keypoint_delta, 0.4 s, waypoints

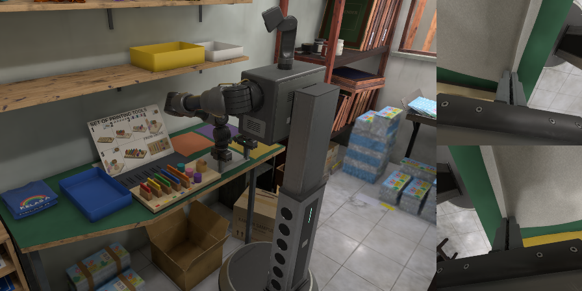R 177 873 1571, 0 100 0, -71 0 71, 3. L 32 873 1430, 0 100 0, 71 0 -70, 2. Base. Camera 895, 1 46 89, 100 -2 0

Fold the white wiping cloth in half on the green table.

R501461499506500498499501504 L502462498496500502503501496 B500500500
